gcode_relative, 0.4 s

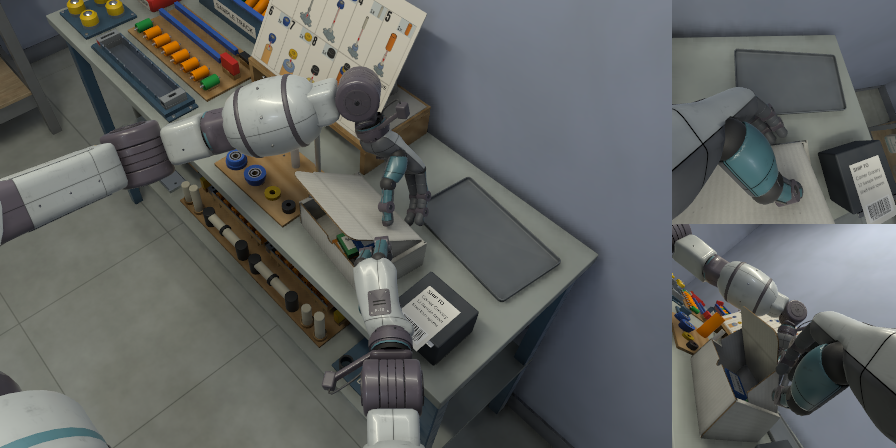R 683 -149 1005, 62 45 -64, 32 61 73, 18, tips 22 38 153, 30 77 155, 6 77 154. L 824 -71 961, -53 -56 -64, -80 9 59, 72, tips 21 -12 153, 30 -104 155, 6 -104 155. Base. Camera 236 -541 1895, 41 46 -79, 75 -67 0

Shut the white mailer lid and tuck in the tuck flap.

T1 G91 G1 X6.1 Y9.6 Z16.4 A22.0 B12.0 C1.2 S18.5
T2 G91 G1 X0.0 Y0.0 Z0.0 A0.0 B0.0 C0.0 S71.0
